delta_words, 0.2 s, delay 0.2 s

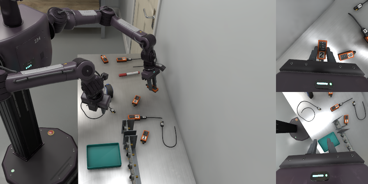R -76 919 779, 9 96 27, 96 -1 -29, 34. L 201 1122 1153, 24 95 -21, -65 0 -76, 29. Base. Camera 1182, 7 71 70, 99 -10 0

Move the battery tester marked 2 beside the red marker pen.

R right 0 tipaway 0 L up 45 near 1 tipaway 0 close 29
